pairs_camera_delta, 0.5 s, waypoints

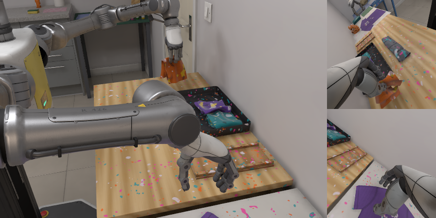R 84 158 620, -4 88 48, 97 -7 21, 59, tips 12 13 134, 25 88 135, 7 88 135, -11 89 131. L 39 -229 1304, 3 68 73, -22 -71 67, 0, tips 17 -43 133, 25 -59 135, 6 -61 135, -11 -55 132. Base. Camera 1427, -4 -87 -49

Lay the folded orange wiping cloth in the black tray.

R: position x=+0 y=+0 z=+0 rotation rx=+0.1 ry=+0.0 rz=+0.0 grip=+1 thumb thumb_x=+0 thumb_y=+0 thumb_z=+0 index index_x=+0 index_y=-1 index_z=+0 middle middle_x=+0 middle_y=+0 middle_z=+0 ring ring_x=+0 ring_y=-1 ring_z=+0 | L: position x=+137 y=+37 z=-44 rotation rx=+5.2 ry=+1.5 rz=-0.9 grip=+1 thumb thumb_x=+0 thumb_y=-8 thumb_z=-3 index index_x=-1 index_y=+5 index_z=-2 middle middle_x=+1 middle_y=+2 middle_z=-1 ring ring_x=+0 ring_y=+0 ring_z=+0 | base forward=+0 left=+0 turn_left=+0.0
